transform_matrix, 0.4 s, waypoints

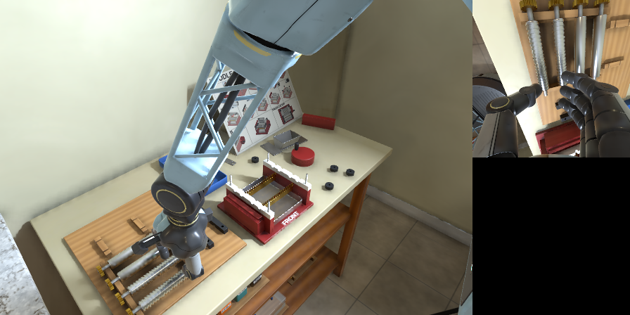R 661 305 87, 25 -6 -97, 90 -34 26, 33, tips 0 -29 176, 30 27 178, 0 27 178, -30 27 178. Base. Camera 274 587 697, 50 -64 -59, -80 -60 -3
matrix: 0.344 0.905 0.251 0.661 0.938 -0.340 -0.062 0.305 0.029 0.257 -0.966 0.087; gripper: 0.033; thumb: 0.000 -0.029 0.176; index: 0.030 0.027 0.178; middle: 0.000 0.027 0.178; ring: -0.030 0.027 0.178
base: 0.000 0.000 0.000

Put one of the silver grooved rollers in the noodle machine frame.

matrix: 0.165 0.944 0.285 0.662 0.986 -0.158 -0.047 0.361 0.000 0.289 -0.957 0.072; index: 0.030 0.026 0.178
